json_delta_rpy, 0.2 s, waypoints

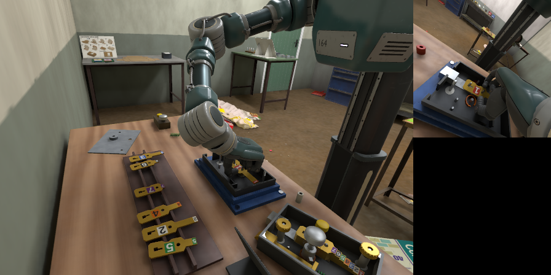R 318 76 22, -16 -13 -98, -95 -27 19, 13, tips 17 28 107, 17 66 108, 6 45 63, -10 43 56, -22 42 51. Base. Camera 508 532 361, -17 -88 -45, -98 17 4

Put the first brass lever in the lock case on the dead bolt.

{"arm": {"position": {"x": 0.1, "y": -0.1, "z": -1.3}, "rotation": {"roll": -0.3, "pitch": 1.1, "yaw": 0.0}, "grip": 0.00, "thumb": {"thumb_x": 0.7, "thumb_y": 5.4, "thumb_z": -2.0}, "index": {"index_x": 1.0, "index_y": -6.1, "index_z": -2.5}, "middle": {"middle_x": 0.0, "middle_y": -0.9, "middle_z": -0.1}, "ring": {"ring_x": -0.2, "ring_y": 0.2, "ring_z": 0.6}, "little": {"little_x": 0.7, "little_y": -0.9, "little_z": 0.0}}, "base": {"forward": -0.7, "left": -0.4, "turn_left": 0.0}}
